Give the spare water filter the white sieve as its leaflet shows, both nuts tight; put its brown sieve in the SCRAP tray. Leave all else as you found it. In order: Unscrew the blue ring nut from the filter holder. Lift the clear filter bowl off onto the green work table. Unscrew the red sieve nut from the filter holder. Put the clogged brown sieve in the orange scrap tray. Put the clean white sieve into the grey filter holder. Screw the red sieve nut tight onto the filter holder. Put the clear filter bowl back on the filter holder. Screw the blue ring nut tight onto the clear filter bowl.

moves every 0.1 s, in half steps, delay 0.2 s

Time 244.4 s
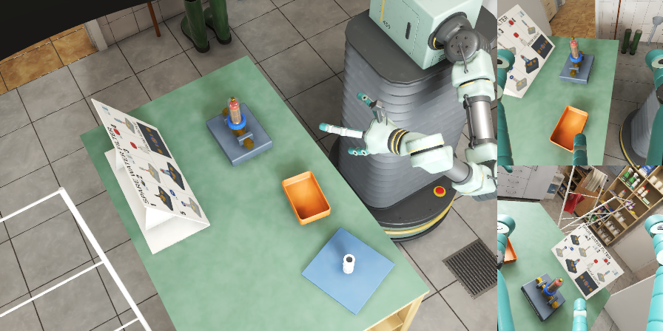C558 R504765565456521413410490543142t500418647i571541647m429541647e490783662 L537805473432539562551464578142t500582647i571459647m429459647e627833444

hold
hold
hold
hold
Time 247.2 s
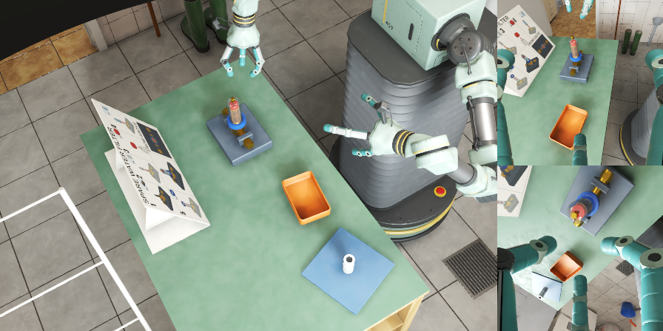C558 R466826538491598481592515536050t500465646i528516646m472516646e481797613 L539805472432539562551464578142t500582647i571459647m429459647e627833444

R465550479522562483500
R475534486516544491500
R486516495
R496504501503510500500
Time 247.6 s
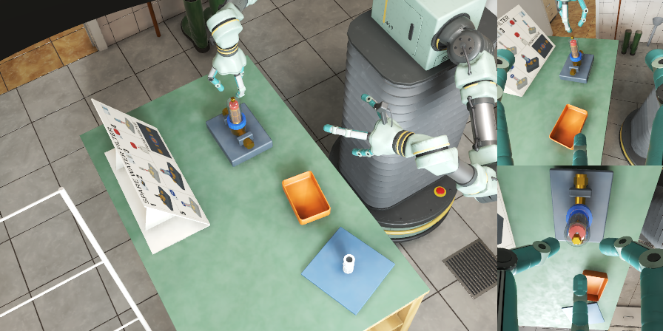C558 R459837534500600498600500497051t500466646i529517646m471517646e484795599 L539805472432539562551464578142t500582647i571459647m429459647e627833444

hold
R502498503
R501498502500500500500
hold
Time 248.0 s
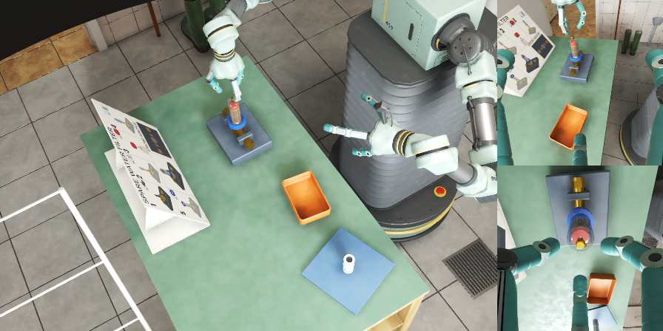C558 R458837534500600500600500493052t500466646i529517646m471517646e485795598 L539805472432539562551464578142t500582647i571459647m429459647e627833444

hold
hold
R502504503500514500500
R501514504500532500500e502508499
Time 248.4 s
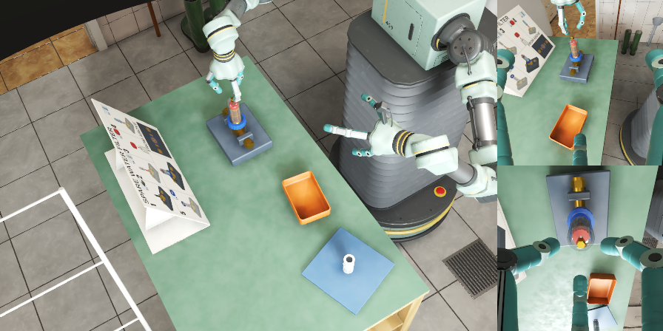C558 R458837534500600500600500493052t500466646i529517646m471517646e485795597 L539805472432539562551464578142t500582647i571459647m429459647e627833444

R502530503500560500500
R502542503498584501500
R502550503498600501500e496544498
R500554503498608501500e497538500
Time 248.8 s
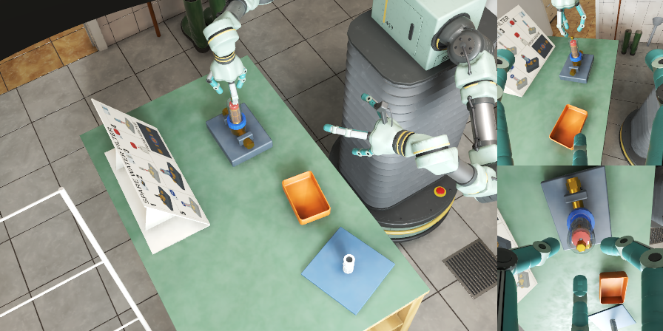C558 R458843534500600500591500459052t500466646i529517646m471517646e484797598 L539805472432539562551464578142t500582647i571459647m429459647e627832444

R500554503500612500500e500540497
R501554504499612498500e499538498
R502554503499612498500e500540497
R502554503500612500500e502540496
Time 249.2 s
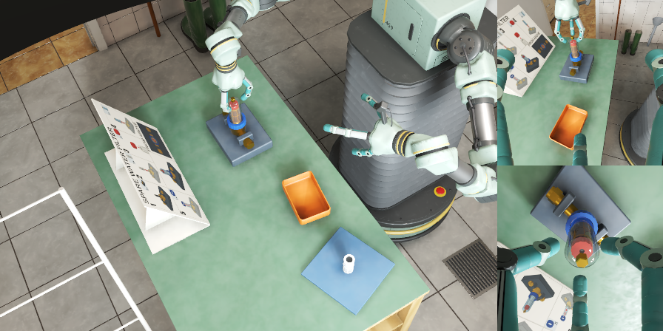C558 R458852534500600500549500413052t500466646i529517646m471517646e484804599 L539805472432539562551464578142t500582647i571459647m429459647e627833444

R502550503500612500500e503538498
R502546503500612500500e504538495
R500538503498610501500
R501536504500610500500
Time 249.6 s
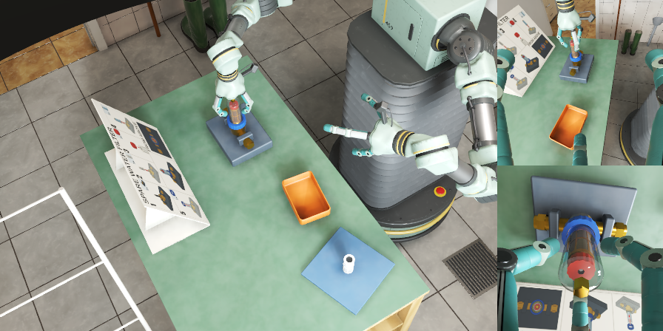C558 R458860533500600500495500400052t500466646i529517646m471517646e484810599 L539805472432539562551464578142t500582647i571459647m429459647e627832444

R502530503500602500500
R502524503500592500500
R502518503498570501500
R502512503498548501500
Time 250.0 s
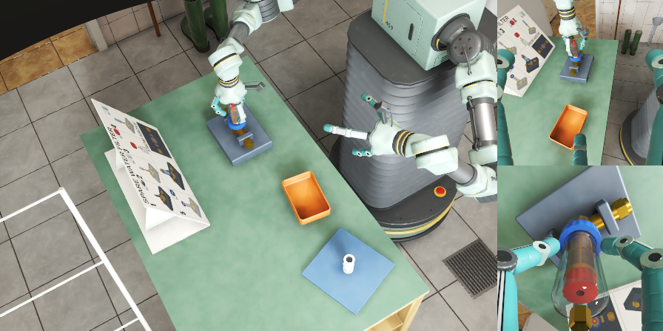C558 R458866534500600500439500421052t500466646i529517646m471517646e484817599 L539805472432539562551464578142t500582647i571459647m429459647e627833444

R502506503500526500500
hold
hold
hold
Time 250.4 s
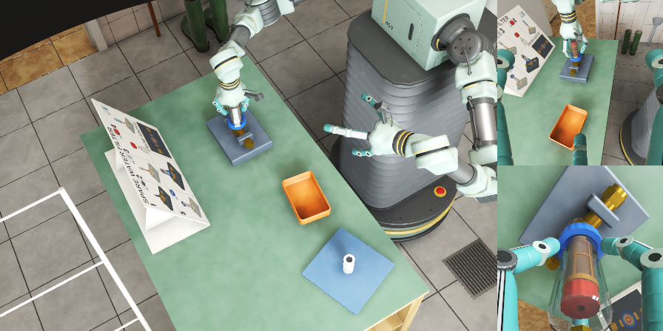C558 R458868534500600500423500436052t500466646i529517646m471517646e485819599 L539805472432539562551464578142t500582647i571459647m429459647e627833444

hold
hold
R501496504
R502494506
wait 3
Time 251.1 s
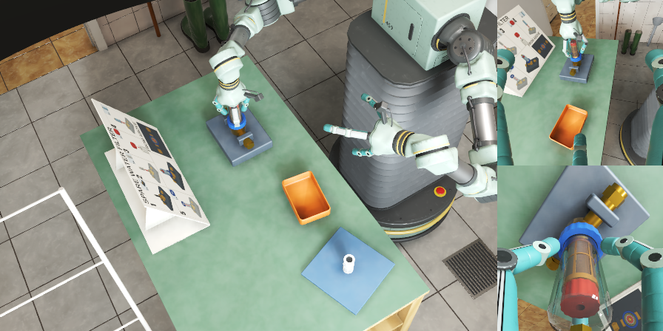C558 R458867534500600500423500436052t500466646i529517646m471517646e484819599 L539805472432539562551464578142t500582647i571459647m429459647e627833444

Rt500503500i498499500m502499500
R501508502t500507499i491495498m509495498
R503518500t500502500i498499500m502499500
R503520500t500508498i490494497m510494497
R501516502500496500500t500499501i501501501m498501501
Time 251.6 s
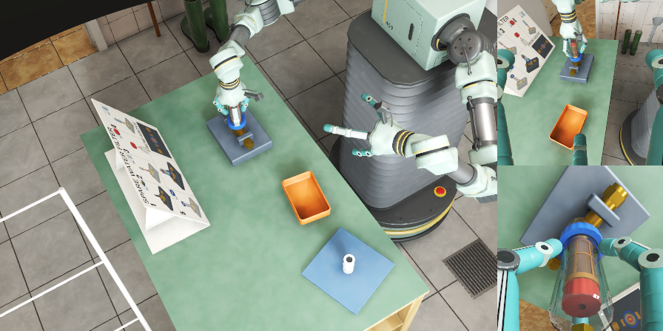C558 R458868534500600500423500436042t500471646i525515646m476514645e485819599 L539805472432539562551464578142t500582647i571459647m429459647e627833444

R501512502498466501500t500498501
R502514503500430500500i503502502m497502502
R502516503500402500500m497503501
R501514504502390499500t500499500i505500502m498504502
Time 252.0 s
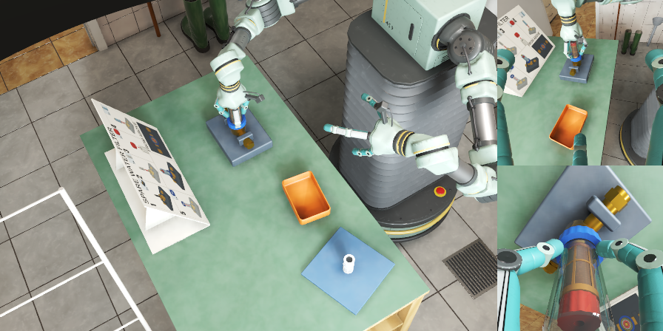C558 R458870533499600499434499425042t500470647i523516646m475513646e485820599 L539805472432539562551464578142t500582647i571459647m429459647e627833444

R501512504502386499500
R501510504502384499500i506500502m497505502
R501510504503382500500i507500502
R502510506503382500500m496506502
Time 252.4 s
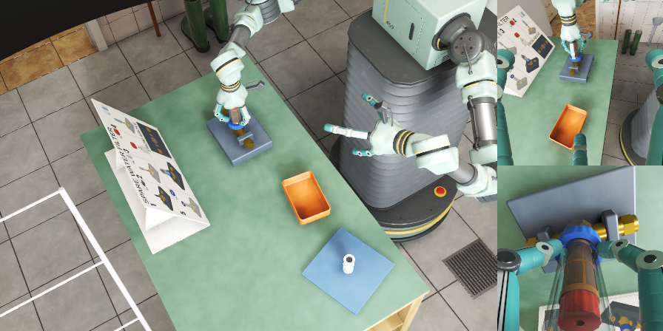C558 R458870533500600499491499400042t500469647i524515646m475513646e484816599 L539805472432539562551464578142t500582647i571459647m429459647e627833444

R502508506503382500500i507500503
R502508506502384499500m495505502
R501508504500384500500i507501503
R501508504501384502500i508501503m498501501
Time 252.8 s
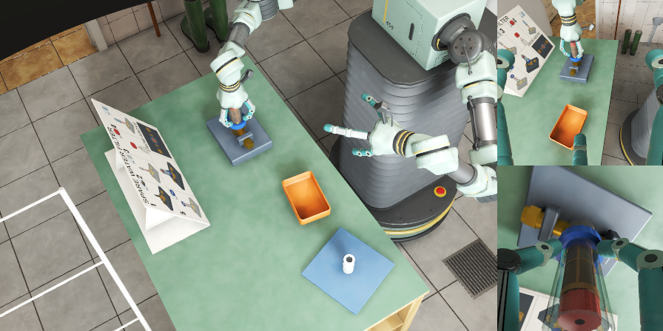C558 R459870533500600499562499421046t500469647i525515646m472518647e483813600 L539805472432539562551464578142t500582647i571459647m429459647e627833444

R499508506501384502500m501498499
R500506507501384502500t500501500m502497499
R500506507501384502500i508501503
R499506506500382503500
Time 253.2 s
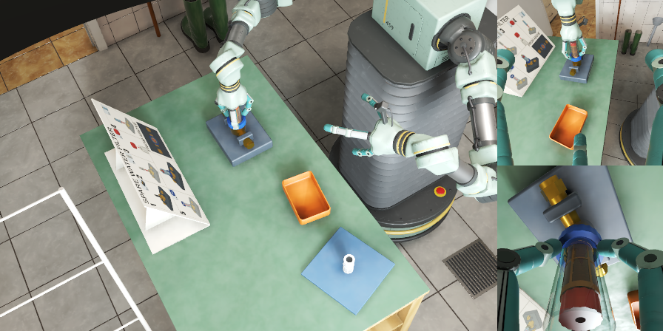C558 R459870533501600500595499468046t500469647i525515646m472517647e483809599 L539805472432539562551464578142t500582647i571459647m429459647e627833444

R499506506498382501500m501499500
R499506506498382501500i508500502
R499506506498384501500i508500502
R499506506498384501500
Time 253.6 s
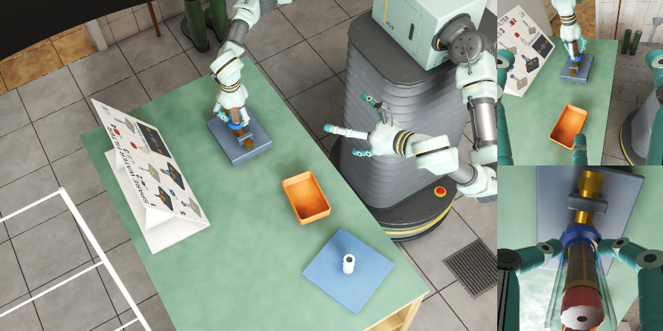C558 R459869533500600500591500541045t500470647i526515647m473516647e483806599 L539805472432539562551464578142t500582647i571459647m429459647e627833444

R499504506500384500500i508500502
R499506506500384500500
R499506506500384500500
R499504506498382501500i508501502
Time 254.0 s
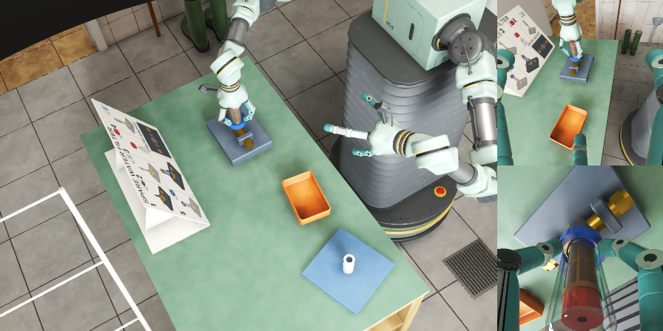C558 R459869533500600500547499588045t500470647i527515647m474515647e483803599 L539805472432539562551464578142t500582647i571459647m429459647e627833444

R499506506498382501500
R499506506500382500500
R498506504499384498500i506501502
R498502504500384500500i496500499
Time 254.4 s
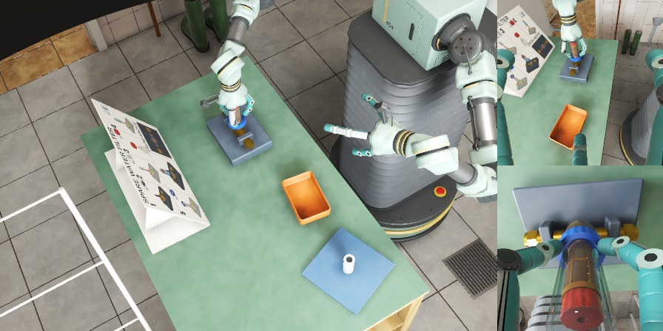C558 R459870533500600500482500598049t500470647i533516649m473514646e484801599 L539805472432539562551464578142t500582647i571459647m429459647e627833444

R498504504500384500500t500499500i493500498
R499506506498384501500m502502500
R499506506500384500500
R499506506498384501500i498499499m503503500
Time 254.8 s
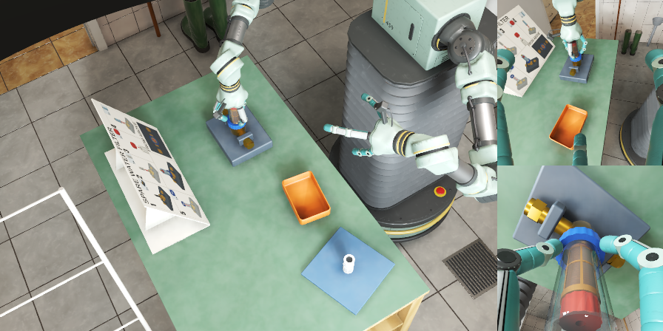C558 R459870533500600500431500573047t500470647i528516647m472514646e484799599 L539805472432539562551464578142t500582647i571459647m429459647e627833444

R500506503500384500500i498499500
R500508503500384500500i498499500m503504501
R500508503500384500500i497500500
R500508503500386500500
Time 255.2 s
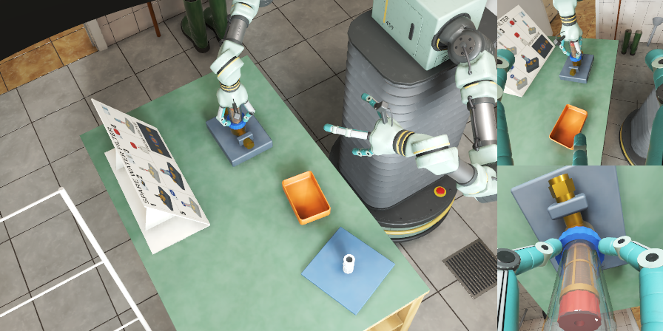C558 R459870533500600500401500516046t500469647i528515647m473514646e484798598 L539805472432539562551464578142t500582647i571459647m429459647e627833444

R501508504500416500500t500501500m503504501
R501508504500452500500
hold
hold
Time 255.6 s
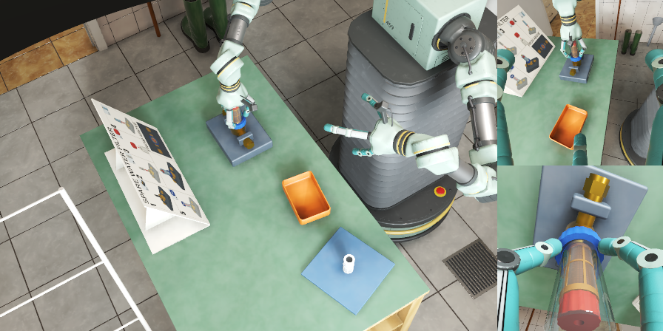C558 R459870533500600500406500465046t500469647i527515647m473515646e484797598 L539805472432539562551464578142t500582647i571459647m429459647e627833444

Ri497499499
hold
R500496503t500497500i500501499m499505501
R500494503i501502500m498506501
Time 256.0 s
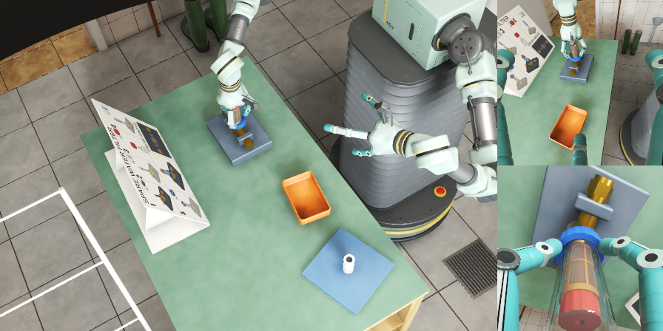C558 R459870533500600500407500463045t500469647i527515646m474515646e484797598 L539805472432539562551464578142t500582647i571459647m429459647e627833444

R500492503500520500500t500496500i502502500m497505501
R502492503500566500500t500498500m497500500
R504492505498608501500i502501500m498497499
R504494505498636501500t500501500
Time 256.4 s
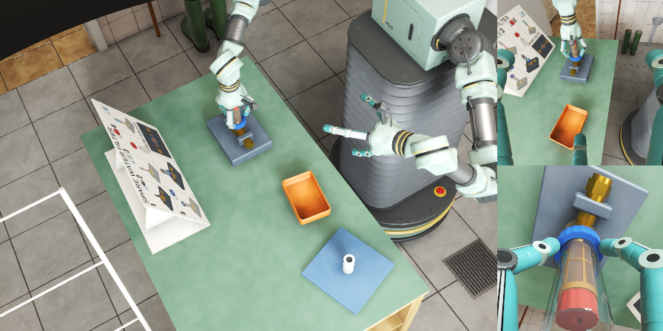C558 R458869533500600500404500474052t500465647i528517646m472520647e484796598 L538805472432539562551464578142t500582647i571459647m429459647e627833444

R502496503497644500500
R502498503499648498500
R500500503499648498500
R501498504500648500500
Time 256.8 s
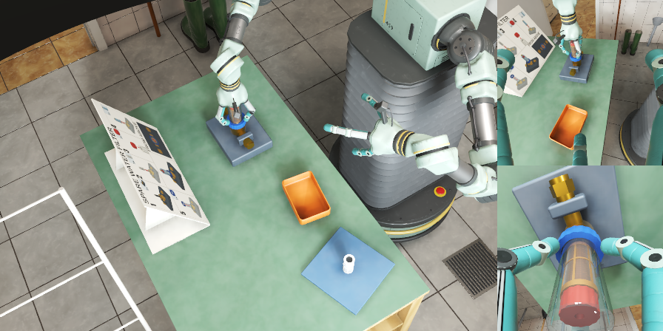C558 R459869533500600500414500550052t500466647i529517646m471517646e484797599 L539805472432539562551464578142t500582647i571459647m429459647e627833444

R501498504500646500500
R501496504500646500500
R502498503498648501500
R502498503500648500500e500520497
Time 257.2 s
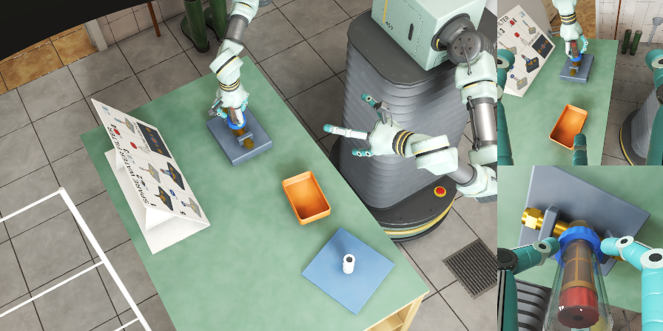C558 R458869533500600500491500600052t500466647i529517646m471517646e484799599 L539805472432539562551464578142t500582647i571459647m429459647e627833444

R502498503500648500500
R501498502500646500500
R501498502500648500500
R502498503500648500500
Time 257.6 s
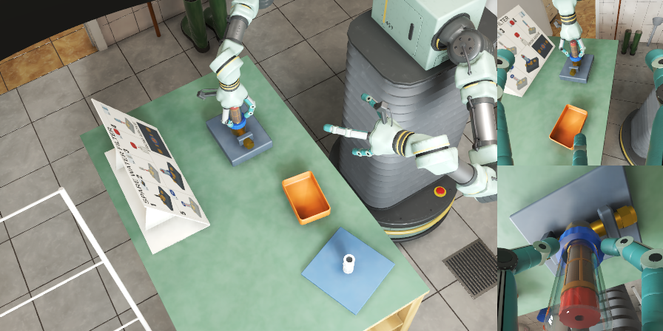C558 R458869533500600500569500572052t500466647i529517646m471517646e483801600 L539805472432539562551464578142t500582647i571459647m429459647e627832444

R502498503500648500500
R502496503500646500500
R502498503500646500500e499526496
R502498503500648500500
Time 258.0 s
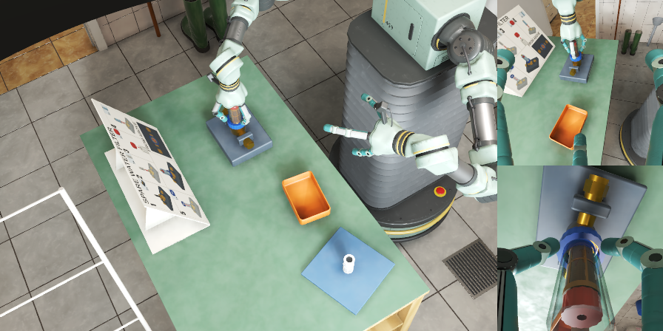C558 R458869533500600500600500507052t500466647i529517646m471517646e483804600 L539805472432539562551464578142t500582647i571459647m429459647e627832444

R502498503500648500500
R502498503500648500500
R500498503500646500500
R501498504500646500500
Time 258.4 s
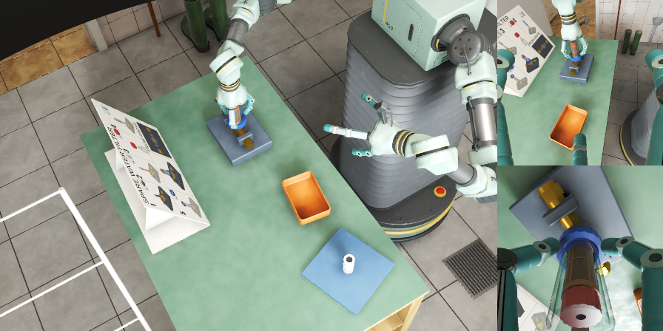C558 R459869533500600500571500429052t500466647i529517646m471517646e483808600 L539805472432539562551464578142t500582647i571459647m429459647e627833444

R501498502498648501500
R502498503500648500500
R502498503500626500500
R502498503500582500500
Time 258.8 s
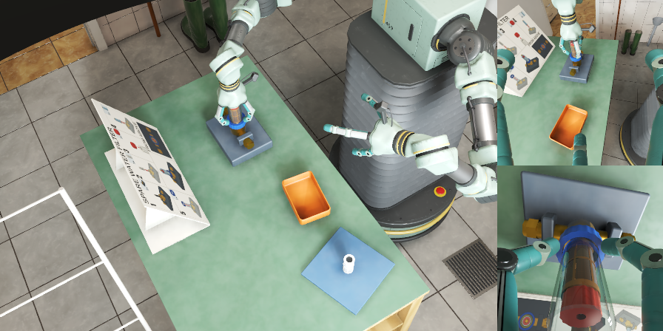C558 R458869533500600500494500400052t500466647i529517646m471517646e483811600 L539805472432539562551464578142t500582647i571459647m429459647e627833444

hold
hold
hold
hold
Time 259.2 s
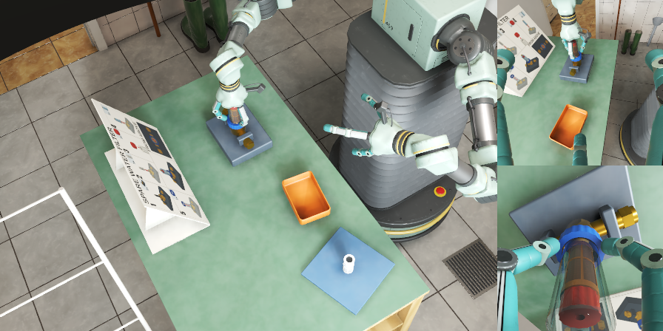C558 R458869533500600500459500409052t500466647i529517646m471517646e483813600 L539805472432539562551464578142t500582647i571459647m429459647e627833444

Rt500502500i498498500m502498500
R501504504t500507498i493495498m508495498
R500512503t500502500i499499500m502499500
R500516503t500508498i491494497m510494497
R502516503500496500500t500498501i502501501m497502501
R502516503500468500500i502502502m497503502
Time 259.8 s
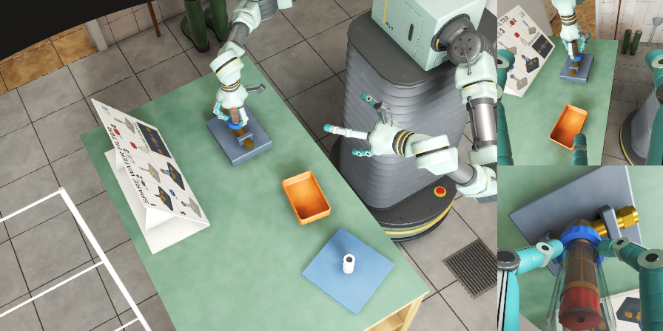C558 R458870533500600500459500409042t500470646i525514645m475514645e483813600 L539805472432539562551464578142t500582647i571459647m429459647e627833444

R501512504502432499500t500497501i504503503m495504503
R501512504502402499500i505503503
R501510504502388499500t500497501i506503503m495505503
R501510504502384499500m494506503
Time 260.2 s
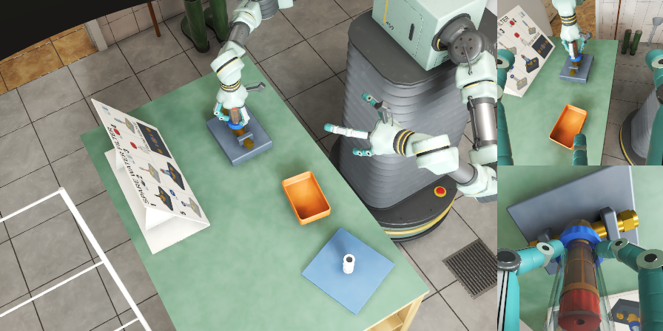C558 R458870533500600499480499402041t500470646i524515645m475513645e483812600 L539805473432539562551464578142t500582647i571459647m429459647e627833444

R501510504503384500500i507503503
R501510504501384502500t500501500m494507503
R502510503501384502500i508502503m493506503
R502508506503384500500m497503501
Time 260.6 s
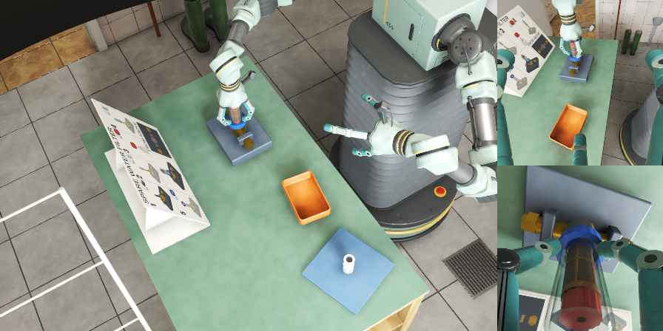C558 R458869533500600499543499410044t500468647i524516646m475514646e483809600 L539805472432539562551464578142t500582647i571459647m429459647e627833444

R500508507501386502500i509501504m502498499
R500508507501386502500i510501503m503497498
R500506507500386500500
R500506507501384502500i511500503
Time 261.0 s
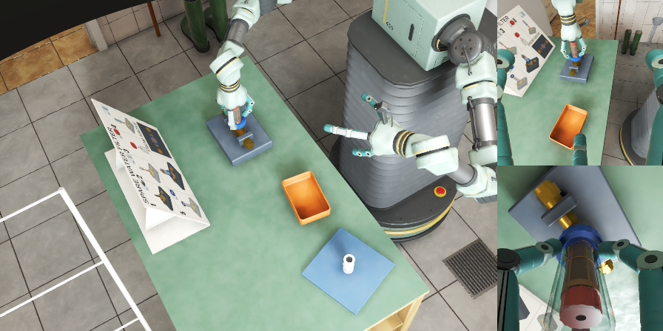C558 R459869533500600500589500455047t500469647i524517646m471518648e483806600 L539805472432539562551464578142t500582647i571459647m429459647e627833444

R499506506500384500500m501499500
R499506506498384501500i511500503
R500506507498384501500i511501503
R499506506498384501500
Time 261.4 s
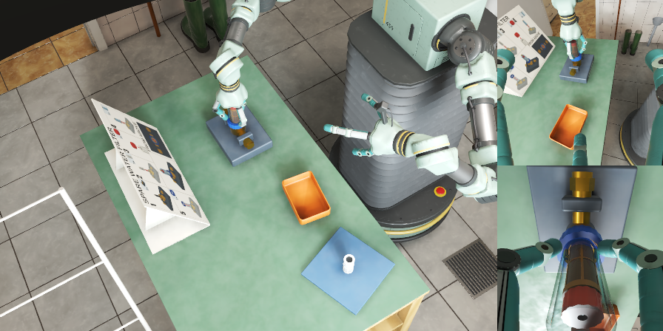C558 R459869533501600500598499518046t500469647i526516647m473516647e484803599 L539805472432539562551464578142t500582647i571459647m429459647e627833444

R498506507498384501500
R499506506500384500500
R498506507498384501500
R499506506500384500500
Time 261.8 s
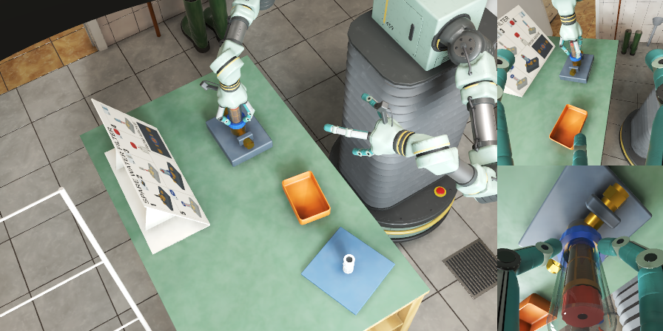C558 R459869533500600500566500575046t500469647i527515647m473516647e484801599 L539805472432539562551464578142t500582647i571459647m429459647e627833444

R498506507498386501500
R499504506500386500500i506502501
R499502506500386500500i495500498
R499504506500384500500i492499498m501502500
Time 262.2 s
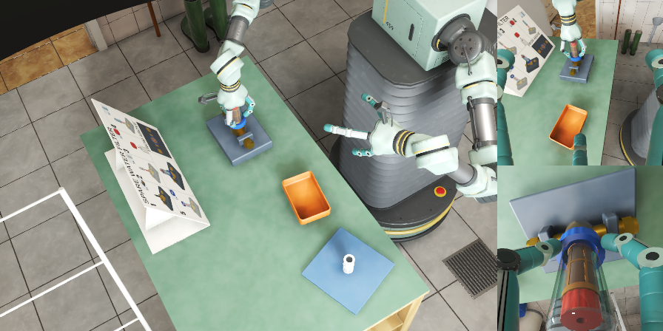C558 R459869533500600500507500600052t500469647i535516649m472514646e484799599 L539805472432539562551464578142t500582647i571459647m429459647e627833444

R498504504498384501500i493499498
R498506504498384501500
R498506504498386501500m502503501
R498506504500386500500i498500500
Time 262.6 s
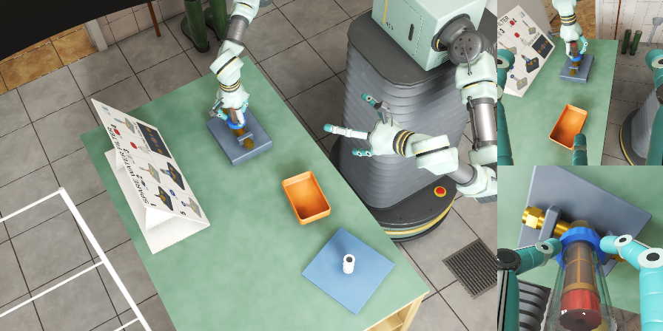C558 R459870533500600500444500583048t500469647i529516647m472514646e484798599 L539805472432539562551464578142t500582647i571459647m429459647e627833444

R498506504500386500500i498500499m503504501
R498508504500384500500i498500499
R498508504498384501500t500500499i497500499
R500508503498384501500m503505501
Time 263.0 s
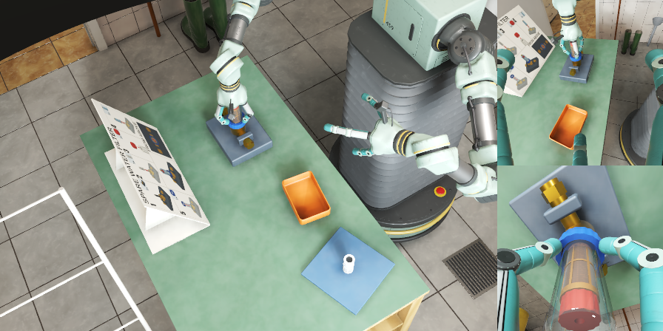C558 R459870533500600500405500533047t500469647i528516647m472514646e484797598 L539805472432539562551464578142t500582647i571459647m429459647e627833444

R500508503498398501500
R500508503500432500500i499500500m502505501
Rt500505499i493497499m507498499
Rt500511497i486493495m513493495
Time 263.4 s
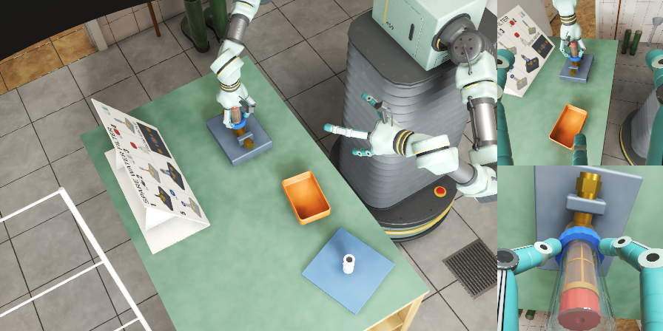C558 R459869533500600500404500471047t500468646i527515646m473515646e485796598 L539805472432539562551464578142t500582647i571459647m429459647e626833444

Rt500516495i480489492m519489492
Rt500511497i485492494m516492494
R502498503500500500500t500510497i486493495m515493495
R502494503t500507498i489494496m512495496
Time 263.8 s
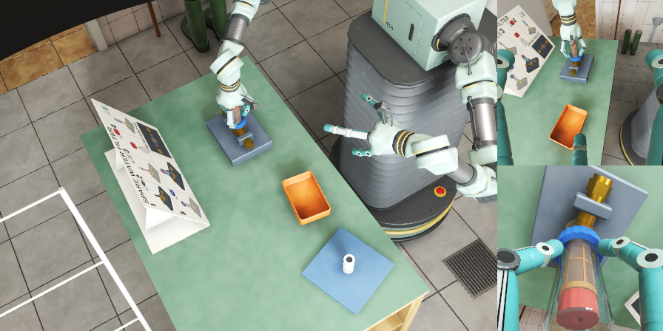C558 R458869533500600500407500463043t500471646i526515646m474514646e485795598 L539805472432539562551464578142t500582647i571459647m429459647e627833444

R502492503500502500500t500501500i496498499m504499499
R501490504499538498500t500496500i502502500m498502500
R504492505499584498500t500495501i504503501m497503501
R504494505498624501500t500495501m496503501
R502498503500640500500t500498501
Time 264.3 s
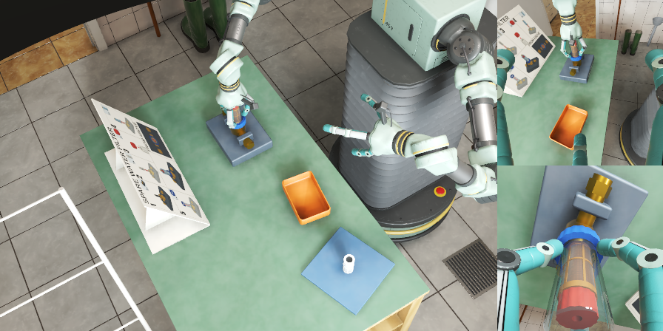C558 R458869533500600500404500472045t500469646i526515646m474515646e484795598 L539805472432539562551464578142t500582647i571459647m429459647e627833444

R500498503500646500500i501500500m499501500
R500498503500646500500
R502496503498648501500
R502496503498648501500
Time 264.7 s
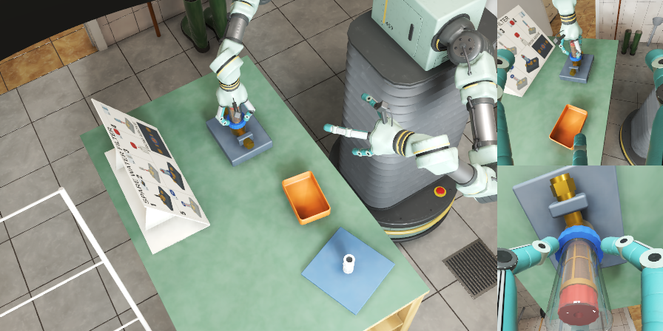C558 R458869533500600500413500549052t500466647i530517647m471517647e484796598 L539805472432539562551464578142t500582647i571459647m429459647e627833444

R502496503498648501500
R502498503500648500500
R501498504500646500500
R501498504500646500500
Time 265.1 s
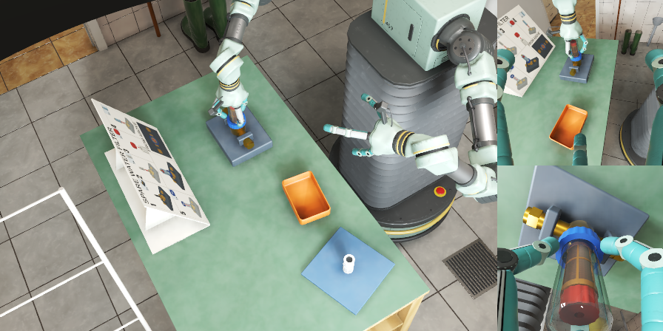C558 R458868533500600500479500598052t500466647i529517647m471517647e484797599 L539805472432539562551464578142t500582647i571459647m429459647e627833444

R502498503499648498500
R501498504498648501500
R502498503498648501500e499522498
R502498503500646500500
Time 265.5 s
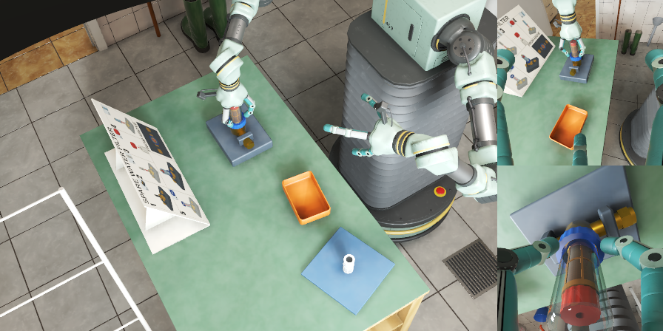C558 R458869533500600500568500574052t500466647i529517647m471517647e484799599 L539805472432539562551464578142t500582647i571459647m429459647e627833444

R502498503499648498500
R501498502500648500500
R500498503500648500500
R502498503500646500500
